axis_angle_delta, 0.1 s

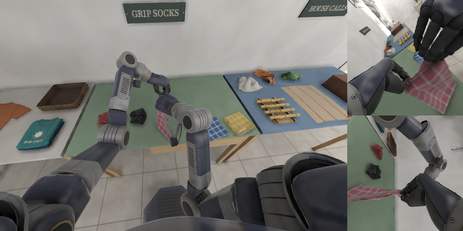R 478 -18 1084, 68 -11 -73, 44 86 27, 0, tips 13 41 125, 22 51 126, 1 50 127, -13 47 122, -28 49 109. L 581 -15 1061, 1 -14 -99, -6 99 -14, 0, tips 15 -37 124, 21 -51 126, 9 -51 127, -12 -47 122, -28 -49 110. Base. Camera 108 -9 1491, 61 -7 -79, -12 -99 0

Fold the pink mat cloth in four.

right position: 0.1 2.1 1.9; rotation: 0.92 -0.29 0.28 0.1; thumb: 0.6 3.4 -1.7; index: -0.3 -2.0 -0.9; middle: 0.4 -1.2 -0.7; ring: 0.0 0.1 0.0; little: 0.0 0.1 0.0
left position: 0.1 1.9 1.6; rotation: 0.84 0.46 -0.30 0.2; thumb: 0.4 -3.3 -1.5; index: -0.2 2.0 -0.9; middle: -0.4 1.3 -0.7; ring: 0.0 0.0 0.0; little: 0.0 0.0 0.0
base: 0.0 0.0 0.0
